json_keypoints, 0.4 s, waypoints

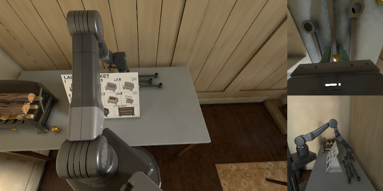R 393 -480 20, -1 0 -100, 64 -77 -1, 28. Base. Camera -124 -58 809, 34 -43 -83, -78 -62 0
{"arm": {"points": [394.2, -480.6, 139.5, 377.5, -461.8, 19.8, 408.3, -498.9, 19.3]}, "base": [0.0, 0.0, 0.000]}

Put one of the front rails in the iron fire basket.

{"arm": {"points": [393.8, -479.9, 139.5, 386.5, -472.5, 19.5, 399.4, -488.1, 19.5]}, "base": [0.0, 0.2, 0.000]}
